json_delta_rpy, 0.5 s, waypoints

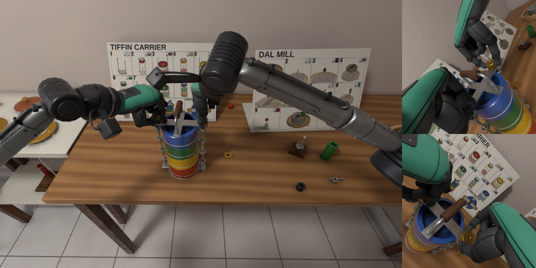R 477 0 221, 0 0 -100, 98 19 0, 9, tips 17 30 125, 15 66 125, 7 44 70, -10 41 62, -22 41 56. L 480 100 212, 26 -26 -93, -66 66 -36, 0, tips 21 -44 80, 17 -51 125, 7 -43 75, -10 -40 66, -22 -39 59. Base. Head 0 42. Camera 110 0 542, 70 0 -72, 0 -100 0

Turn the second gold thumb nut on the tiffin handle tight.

{"right": {"position": {"x": 0.8, "y": -0.2, "z": -0.5}, "rotation": {"roll": 0.0, "pitch": 0.2, "yaw": -0.1}, "thumb": {"thumb_x": -17.2, "thumb_y": 0.8, "thumb_z": 0.0}, "index": {"index_x": 15.7, "index_y": -2.1, "index_z": 0.0}, "middle": {"middle_x": 0.0, "middle_y": 0.0, "middle_z": -0.8}, "ring": {"ring_x": 0.0, "ring_y": 0.0, "ring_z": 0.2}, "little": {"little_x": 0.7, "little_y": 0.1, "little_z": -0.9}}, "left": {"position": {"x": 0.6, "y": 0.7, "z": -11.3}, "rotation": {"roll": 0.8, "pitch": 0.9, "yaw": 0.0}, "thumb": {"thumb_x": 0.0, "thumb_y": -0.1, "thumb_z": 0.0}, "index": {"index_x": 0.0, "index_y": -2.2, "index_z": 0.1}, "middle": {"middle_x": -0.4, "middle_y": 0.2, "middle_z": 0.3}, "ring": {"ring_x": -0.1, "ring_y": 0.3, "ring_z": -0.1}, "little": {"little_x": -0.2, "little_y": 0.3, "little_z": 0.5}}, "base": {"forward": -0.2, "left": -0.1, "turn_left": 0.0}}
